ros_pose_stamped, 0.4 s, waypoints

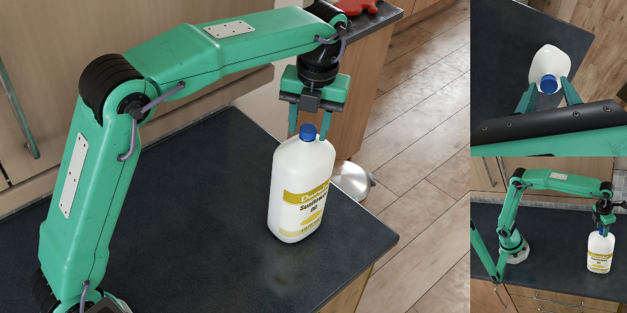R 480 -82 289, 1 0 -100, 42 -91 0, 46. Camera -82 -423 862, 52 48 -71, 69 -73 1
pose: {position: {x: 0.4801, y: -0.0824, z: 0.2886}, orientation: {x: 0.977, y: 0.214, z: 0.003, w: 0.001}}
gripper: {position: 0.0462}

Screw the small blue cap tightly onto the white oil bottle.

pose: {position: {x: 0.4800, y: -0.0824, z: 0.3248}, orientation: {x: 0.977, y: 0.213, z: 0.003, w: 0.001}}
gripper: {position: 0.0732}
